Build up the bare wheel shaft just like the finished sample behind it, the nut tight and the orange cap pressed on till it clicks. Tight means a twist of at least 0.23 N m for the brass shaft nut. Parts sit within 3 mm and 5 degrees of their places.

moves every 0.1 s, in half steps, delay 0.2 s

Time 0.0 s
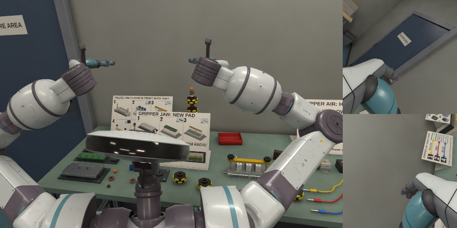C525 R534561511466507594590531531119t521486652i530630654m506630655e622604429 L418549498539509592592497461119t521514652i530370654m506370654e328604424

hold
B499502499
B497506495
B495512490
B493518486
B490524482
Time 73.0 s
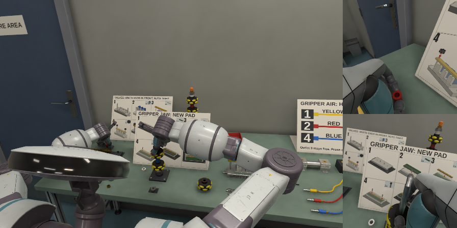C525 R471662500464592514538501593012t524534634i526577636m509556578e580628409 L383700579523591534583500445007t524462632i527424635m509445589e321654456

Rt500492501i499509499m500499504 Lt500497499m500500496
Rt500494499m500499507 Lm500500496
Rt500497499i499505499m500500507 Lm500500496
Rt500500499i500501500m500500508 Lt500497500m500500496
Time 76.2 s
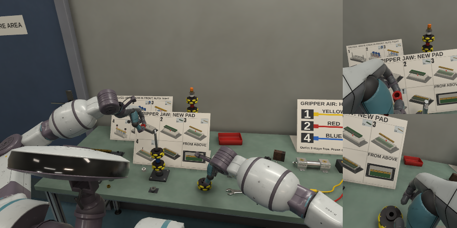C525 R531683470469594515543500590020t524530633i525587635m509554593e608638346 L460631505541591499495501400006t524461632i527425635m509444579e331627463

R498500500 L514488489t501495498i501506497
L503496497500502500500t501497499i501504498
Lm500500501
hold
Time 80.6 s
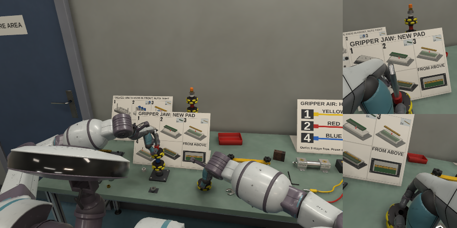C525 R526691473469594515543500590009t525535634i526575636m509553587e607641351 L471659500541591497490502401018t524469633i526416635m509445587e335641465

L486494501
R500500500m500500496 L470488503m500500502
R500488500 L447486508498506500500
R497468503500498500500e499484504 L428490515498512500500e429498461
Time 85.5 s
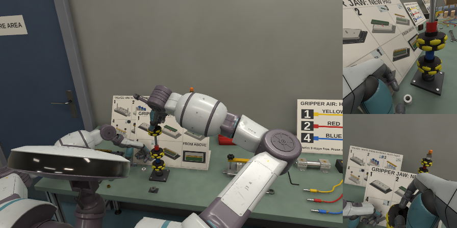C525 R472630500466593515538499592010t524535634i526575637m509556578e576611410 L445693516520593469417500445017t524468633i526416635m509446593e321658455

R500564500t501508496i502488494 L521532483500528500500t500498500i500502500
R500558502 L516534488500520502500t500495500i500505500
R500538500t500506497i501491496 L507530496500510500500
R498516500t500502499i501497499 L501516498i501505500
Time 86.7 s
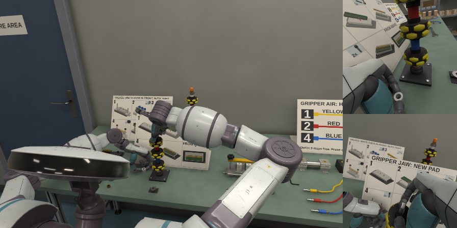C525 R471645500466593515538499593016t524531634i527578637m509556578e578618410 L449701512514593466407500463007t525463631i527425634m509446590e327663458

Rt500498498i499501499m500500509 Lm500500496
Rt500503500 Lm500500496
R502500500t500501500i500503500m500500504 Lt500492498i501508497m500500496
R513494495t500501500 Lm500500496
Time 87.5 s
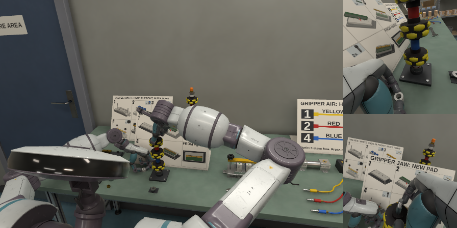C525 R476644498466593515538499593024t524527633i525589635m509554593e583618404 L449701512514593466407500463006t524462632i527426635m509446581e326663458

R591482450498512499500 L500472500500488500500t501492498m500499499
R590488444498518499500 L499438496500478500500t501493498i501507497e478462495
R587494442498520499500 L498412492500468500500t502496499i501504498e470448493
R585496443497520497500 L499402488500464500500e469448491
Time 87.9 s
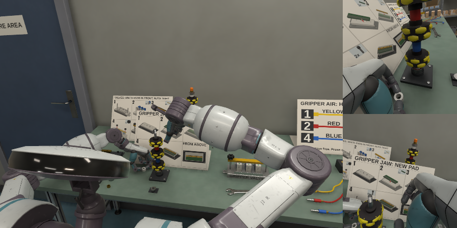C525 R495639488467593517545500589023t524528633i525589635m509554593e593617387 L449697512516593467410500457006t524462632i527426635m509445579e324659457

R578498447497520497500 L501400485500464500500i501505498e475452491
R559498462498514499500 L501398487500462500500t501494498i501506497e482450494
R538500477498510499500 L503400485500462500500i501507497e487450497
R518502490 L502402483500464500500t500493498e489446498
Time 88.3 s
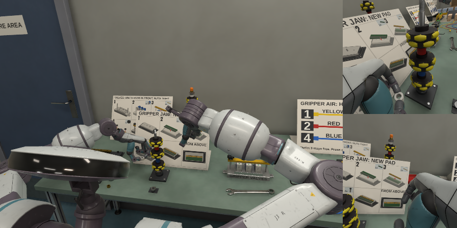C525 R513638476471593521557500582023t524528633i525589635m509554593e600618372 L450675510524593473425500434007t525462633i527425636m509444579e318648455

L504402483500464500500t501492497i502508496e499444502
L506402482500462500500e508446506
L510404481500462500500e512448509
L516410480500464500500i501508496e522444513
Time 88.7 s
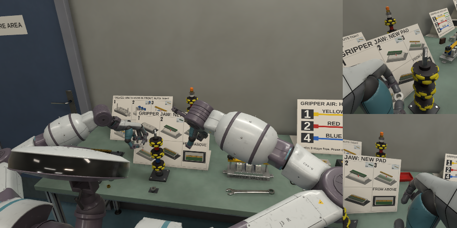C525 R516638474472594521560500580023t524528633i525589635m509554593e601618370 L450653507531593481447500415006t524462632i527426635m509444579e317636455

L523418482500464502500
L535432484500464502500
L547450483500466502500
L549476489499476502500
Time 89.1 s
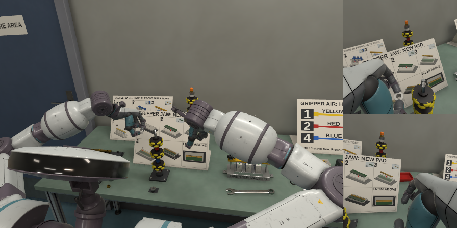C525 R516638474472594520560500580023t524528633i525589635m509554593e601618370 L455634503536593490473501404006t524462632i527426635m509444579e324625459

L541496492498486500500
L524504496500494500500
Lt501493498i501507497
L500500500t501496499i501505498
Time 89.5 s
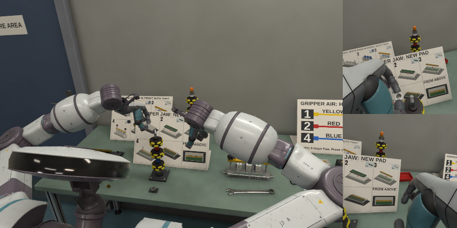C525 R516638474472594520560500580023t524528633i525589635m509554593e601618370 L464629501537593496489500401006t524462632i527426635m509444579e334620464

L500500500500500500500t501497500i500504499
L504500499
L524504498502500500500m500500501
L540506497504500499500i501504498e532492513
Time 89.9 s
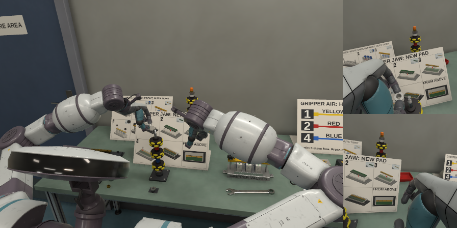C525 R516638474472594521560500580023t524528633i525589635m509554593e601618370 L464629501536593496489500401007t525462633i526425636m509444579e334620464

L532510497e523492509
L512512499
L498518500500492500500
L496520501500484500500
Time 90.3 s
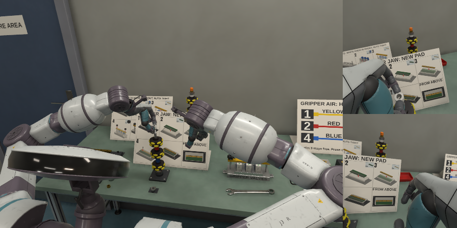C525 R516638474472594520560500580023t524528633i525589635m509554593e601619370 L471631500537593498489502401007t525463634i527425636m509444580e339620466

L500524498500482500500
L501524496500486500500
L502516500500506500500
L501510504500526500500
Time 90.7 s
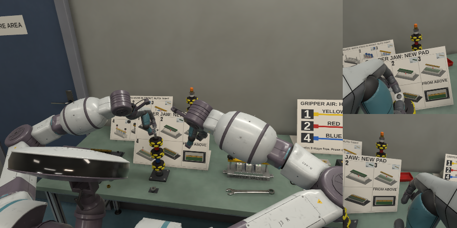C525 R516638474472594520560500580023t524528633i525589635m509554593e601619370 L470635501537593501500502400007t525463634i527425636m509444580e340620467

L499506506500534500500t501496498e475518491
L500508508500532500500t501495498i501505498
L500510502500506500500t501494497i501506497m500500499
R502502500 L500512498500480498500t500493498i501506497
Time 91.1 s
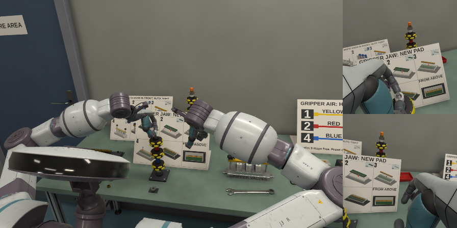C525 R516638474472594521560500580023t524528633i525589635m509554593e601618370 L470638501536593495482502402007t525462633i527425636m509444580e336624465

L501508498500480498500t501492497i501506497
Lt501493498
hold
hold
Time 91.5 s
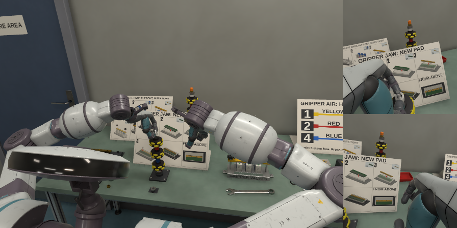C525 R516638474472594521560500580023t524528633i525589635m509554593e601618370 L470639501537593497489502401006t525462633i527426635m509444579e337624466

Lt500496499i500503499
hold
R493504497 L502504500t501496499
R478510495 L502512500
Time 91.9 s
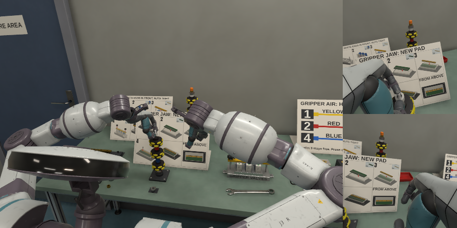C525 R516638474472594521560500580023t524528633i525589635m509554593e601618370 L470639501537593497489502401007t524462633i527426636m509444579e337624466

R454518488500502500500 L500518500
R428528480 L500520500t501495498i501505498
R410536474500504502500e474488557 L500516500t500497499i500502499
R403540471e467486567 Lt499500500i500500501
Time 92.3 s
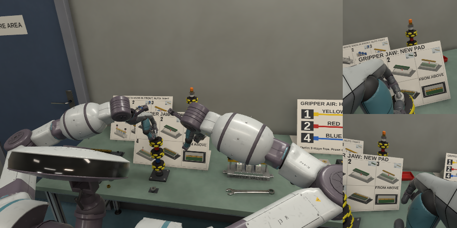C525 R509641472472594521561500580023t524528633i525589635m509554593e599618376 L470642501537593498489502401007t525462633i527426636m509444579e337626466

R401538472500502500500e455486580 Lt500501500i500499500
R401540474500504500500e449490588
R399540481e440492594 L492500502e491496496
R398542487500504500500e433494598 L476492504t500501500e479492489
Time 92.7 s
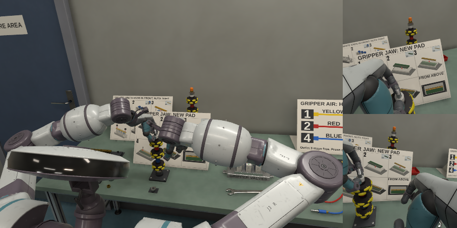C525 R488649466472593522563500578023t524528633i525589635m509554593e590615393 L470643501537593497489502401008t524463633i526424636m509444579e337626466

R398542495e421496599 L450480508t500505500i499496500e462490478
R396542504500504500500e412504599 L423468512500498500500t500507501i499491500m500501505e441492467
R397542516e406484588 L406458518500494500500m500500507e435492460
R401542525500504502500e405468576 L401456525500488500500t500501500m500500507e435490460
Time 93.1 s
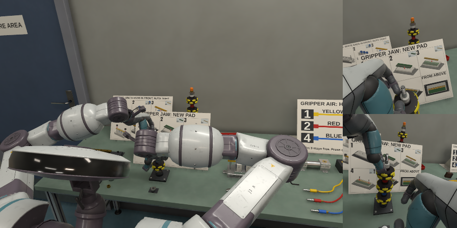C525 R466658464473593523565500576023t524528633i525589635m509554593e573615415 L463640502537593498489502401013t524466633i526422636m509444579e328624461

R408540536e405484569 L403458531500484500500m500500507e442486462
R412540545500502500500 L403458535498482500500m500501506
R414540553502504501500 L404456539498480500500t500499500m500501505
R415542557502504501500 L405458541500480500500m500500503
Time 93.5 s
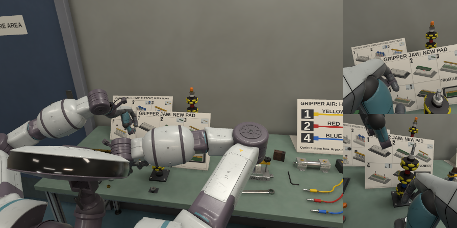C525 R444667471473593524567500574023t524527633i525589635m509554593e552612431 L441631508537593501499502400018t524469633i526416636m509445589e315622453

R417544557 L404458539500478500500e464488467
R421546556502504501500 L402462539499478502500e466482467
R426554552 L407474540500476502500
R433562549502502501500 L412492543500474502500
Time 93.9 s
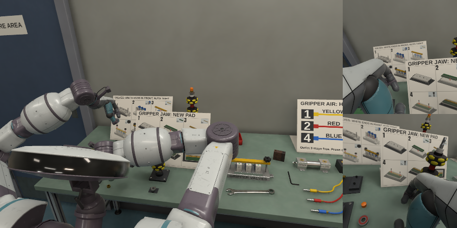C525 R426677483473593525569500573023t524527633i525589635m509554593e532618442 L420622517537593506515500401017t524468633i526416636m509446592e306620446

R451562538502502501500 L437512537500476500500
R475550524 L474530522500484500500
R493530512 L502528510500492502500
R501510504 L509514502
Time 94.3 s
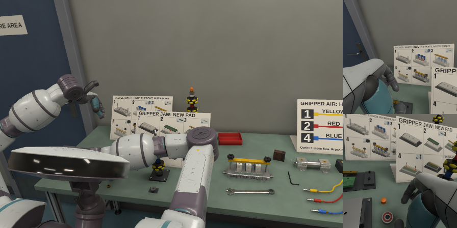C525 R413690492474593526570500571023t524527633i525589635m509554593e520626448 L403621525536593512532500405017t524468633i526416636m509445593e302622442

hold
L500500498
hold
hold
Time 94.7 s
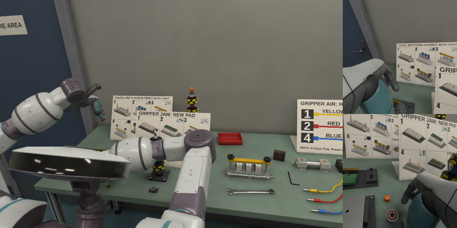C525 R412692493473592527570500571023t524527633i525589635m509554593e520627448 L404624526534593512534500406017t524468633i526416636m509445593e303622443

R497508507500502500500
R491516514
R486528518
R486534518t500502500i500498500
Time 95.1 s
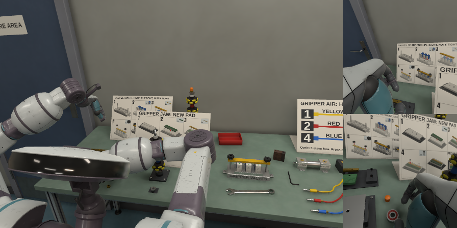C525 R412693494473592527571500570023t524527633i525589635m509554593e518628448 L404624526534593513534500406017t524468633i526416636m509445593e303622443

R493532512t500505500i500495500
R497524505i500495500
R500512502i500495500
R500504500t500502500i501495500
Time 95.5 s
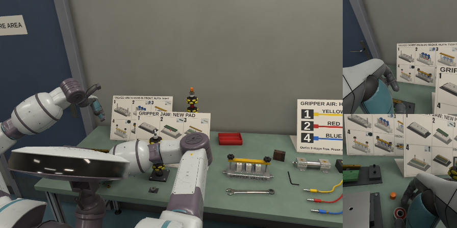C525 R409700497473593527571500570019t524530633i525585635m509554593e516632449 L404624526534593512534500406017t524468633i526416636m509445593e303622443

Ri501495500
Ri500499500
Ri500498499m500500499
Rt500504499i500495498m500500496
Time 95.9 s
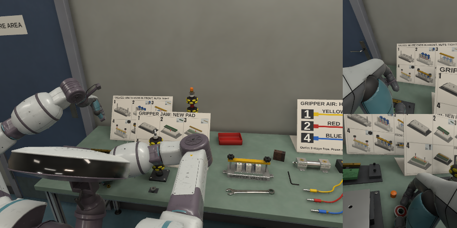C525 R409701497473592527571500570014t524533633i526581636m509554593e516632449 L404624526534593513534500406017t524468633i526416636m509445593e303622443

Rt500506498i501492497
R500500500i501493497m500500496
R500486502500498500500t500508498i501491497m500500496
R500466502500496500500t500507498i501492497m500500496
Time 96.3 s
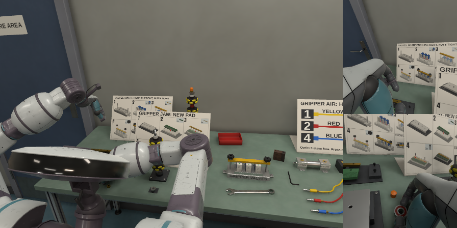C525 R409701497473592527571500570013t525534633i526580635m509554589e516632449 L404624526534593513534500406017t524468633i526416636m509445593e303622443

R504434499500494500500t500504499i501495499m500500496
R510410498500492500500t500503499i501496499m500500496
R520398499500490500500m500500496
R529396499500488500500m500501497
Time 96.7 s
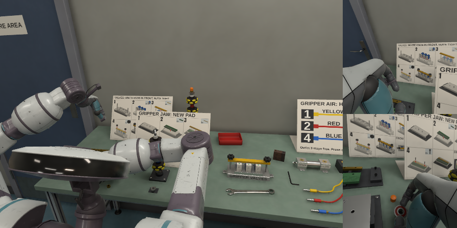C525 R410691497472592526568500573012t525534633i526579635m509554584e519624448 L404624526534593512534500406017t524468633i526416636m509445593e303622443

R539398501498488500500t500503498m500501498
R549404501498488500500m500501499e562444467 Le500500502
R560410502500488500500t500503498i500496498m500501499
R568414500500488500500
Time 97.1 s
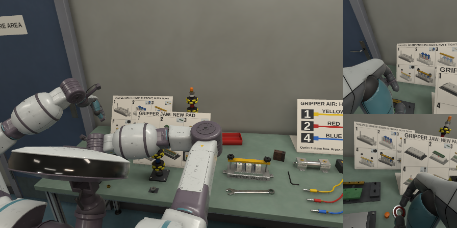C525 R417668497470592523562500579012t525535633i526579636m509555580e531612442 L404624526535593512534500406017t524468633i526416636m509445593e303623443

R574422499498488500500t500502499
R579424502500490500500
R579426502500490500500i501496499
R580428500498488500500t500503498i501496498
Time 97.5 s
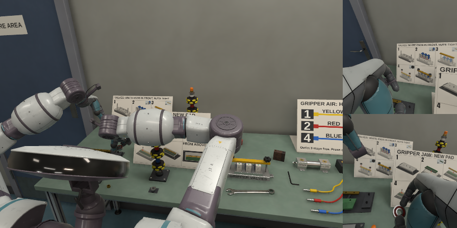C525 R432650497468592521555500584012t525535633i526579635m509556579e548605432 L404624526534593513534500406017t524468633i526416636m509445593e303623443

R582428499498488500500t500504498i501495498
R586432500500490500500t500502498i500497498
R591442501500490500500t500503498i500496498e568492439
R595456502500488500500t500502499i500497499
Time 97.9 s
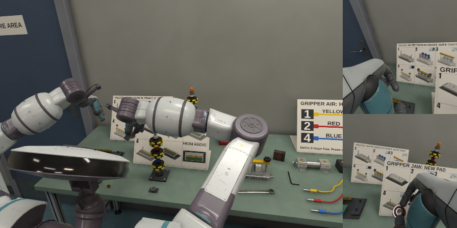C525 R450634497467593518547500588012t525535633i526579635m509556579e563602420 L404624526535593513534500406017t524468633i526416636m509445593e303623443

R599476501500488500500
R595500500500490500500t500503498i501495498
R572512501t500504498i501494498
R544516502498498500500t500505497i501494497
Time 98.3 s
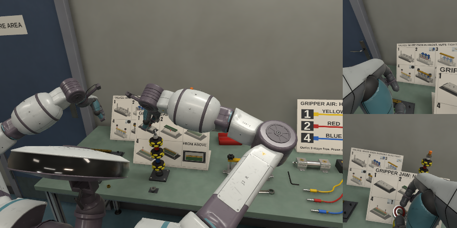C525 R471626497465593515540500592012t525535633i526579635m509556579e578606406 L404624526535593513534500406017t524468633i526416636m509445593e303623443

R516512500t500506497i501493497m500500499
R502504501t501503498i501495498
R500500500t500502499i500497499
Rm500500501
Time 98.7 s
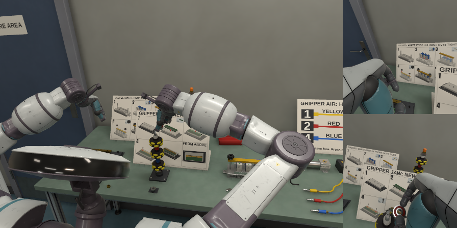C525 R479629497465593514538501593012t525535633i526579635m509556579e582609403 L404624526534593513534500406017t524468633i526416636m509445593e303623443

hold
hold
R483500506491500496500
R470500511480500494500e460472538
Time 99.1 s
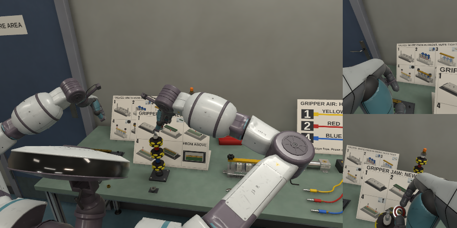C525 R479629497465593514538500592012t525535633i526579636m509556579e582609403 L404624526534593513534500406017t524468633i526416636m509445593e303623443

R464500515478500495500i501496498e456468539
R472500511483500496500e463480533
R487504505491500496500
R498510500i500497499
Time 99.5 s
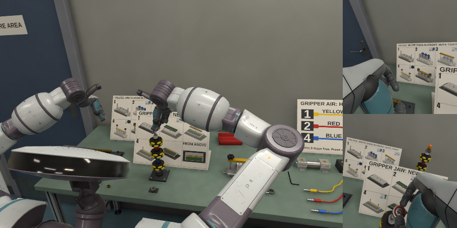C525 R473629499468595502538511592012t525535633i526579635m509556579e573604411 L404624526534593512534500406017t524468633i526416636m509445593e303623443

R502516500500508500500
R500520498500516500500
R497522497500518500500
R497522497502514500500
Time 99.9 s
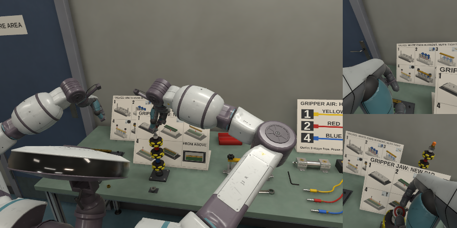C525 R473632499469595501542513590012t525535633i526579635m509556579e572604412 L405624526534593513534500406017t524468633i526416636m509445593e303623443

R500518500500494500500
R503510505500474500500
R504508507500466500500
R502508508500468500500
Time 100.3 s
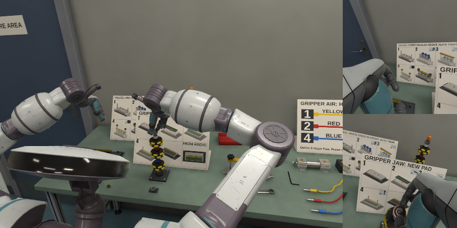C525 R472636499469595501543513589012t525535633i526579636m509556579e573606412 L404624526534593513534500406017t524468633i526416636m509445593e303623443

R500512502500494500500t501504498i501495498
R501516498500520500500e498494500
R499510496500520500500m500500499e496490501
Re496492501
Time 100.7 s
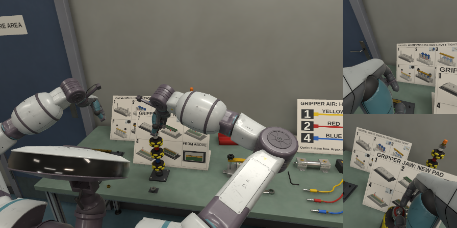C525 R473638499469595498533513594012t525535633i526578635m509556579e574608411 L404624526534593513534500406017t524468633i526416636m509445593e303623443

Rt500505497i501494498
Rt500506497
Rt500505498i501495498 L501502498
Rt500502499i500498499 L510510489499498502500
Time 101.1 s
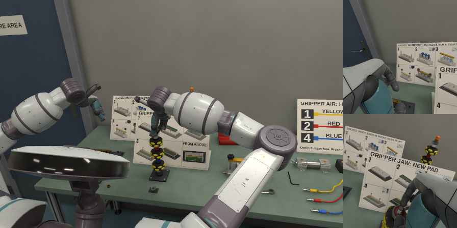C525 R473639499469595500538513591012t525535633i526579635m509556579e574607411 L404624526534593513534500406017t524468633i526416636m509445593e303623443

Rt500499500i500501500 L522520478499496502500e507492504
L542538459497492507500
R502502500 L557552444496488509500
R513496495t500499500 L565560435495486512500
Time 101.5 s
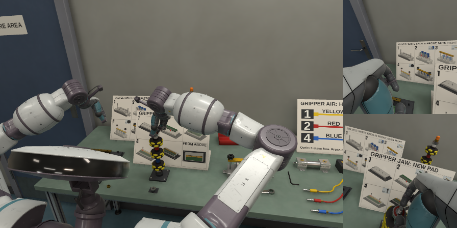C525 R473639499469595500538513591013t525534633i526579635m509556579e574608412 L407627522533594513536500407017t524468633i526416636m509445593e305622444

R530488489t500498500i499502500 L568562433495486512500
R557476480500502502500t500499500i499503500m500500502 L570562432495486512500e558494546
R579468477502504501500m500499507 L570562430493486512500
R592466482506508501500i500502500m500498509 L570560430492488510500e568448535
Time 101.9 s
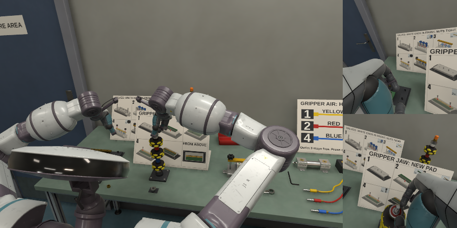C525 R477638498469595500539513591015t525533633i526581635m509556579e578608407 L421640508525596513545501411017t524468633i526416636m509445593e315622453

R599470493508512500500t499500500m500499509 L570564432490488511500e572416528
R601470503511518502500m500500507 L566560433491486512500e581412528
R601476511511520502500 L566562433491486512500e595418529
R598476514513520501500m500500503 L567560435492486510500e605426527
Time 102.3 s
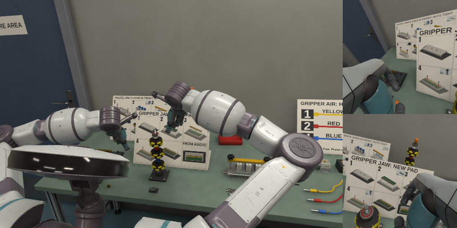C525 R497630495469595507545508589015t525533633i526583635m509554589e588609393 L436654493516598510554500416017t524468633i526416636m509445593e331608460

R590478514512520499500 L567564435492486510500e611436525
R568484509508514500500 L565568437490486511500e617462528
R542490504506508499500 L563570444490486509500e620468521
R519496504 L557578456492488508500e614490520
